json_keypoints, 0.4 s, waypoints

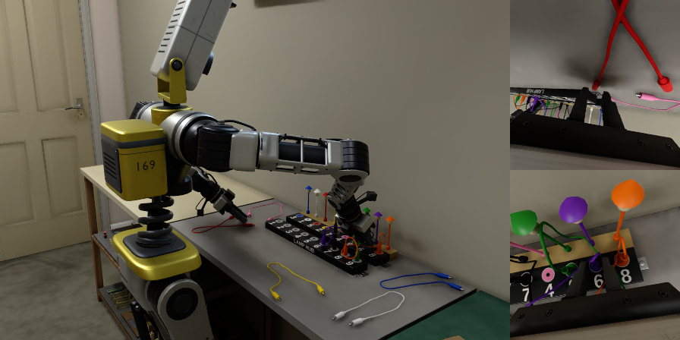R 591 -161 47, 58 1 -82, 2 -100 -1, 25. L 396 247 34, 62 -40 -67, 54 84 0, 24. Base. Camera -414 -1078 643, 53 81 -27, 84 -55 -1
{"right": {"points": [521.5, -162.2, 145.3, 590.2, -138.3, 47.3, 591.0, -182.9, 47.1]}, "left": {"points": [320.9, 295.7, 114.1, 407.4, 265.5, 33.6, 383.8, 229.0, 33.7]}, "base": [0.0, 0.0, 0.000]}

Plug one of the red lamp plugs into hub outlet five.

{"right": {"points": [522.4, -162.7, 145.3, 590.8, -139.4, 46.9, 591.4, -184.0, 46.9]}, "left": {"points": [330.9, 289.1, 96.1, 417.5, 258.9, 15.6, 393.8, 222.4, 15.7]}}
